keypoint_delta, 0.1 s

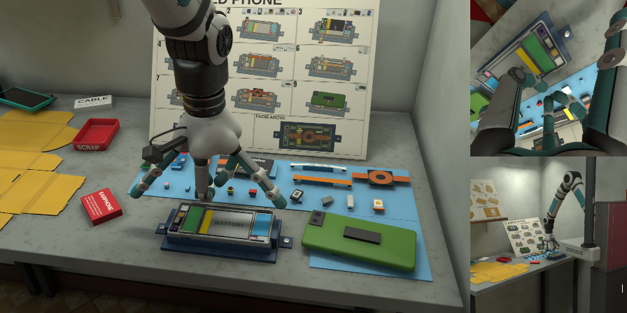R -55 440 545, 0 100 -1, 15 1 99, 15, tips 0 -16 133, 113 -37 129, 9 13 132, -9 13 133, -112 -37 129. Base. Camera 485, -2 57 82, 100 4 0

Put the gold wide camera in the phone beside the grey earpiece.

R523502527501500507499500498t500500500i499501500m500500500r500500500l500501500
